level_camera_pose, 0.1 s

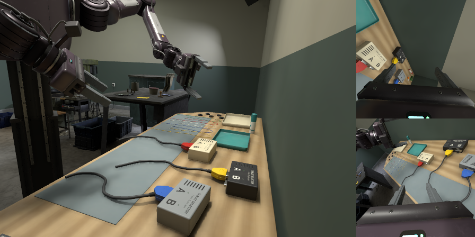R -188 77 519, 57 57 59, 40 44 -81, 56. L 86 49 705, 53 39 -76, 19 -92 -34, 105. Camera 299, 1 25 97, 100 -5 0
R453519380557557559540544419056 L521512426553539424519408466105

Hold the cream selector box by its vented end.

R460521379568546557516568428047 L523518426551538423485416448105
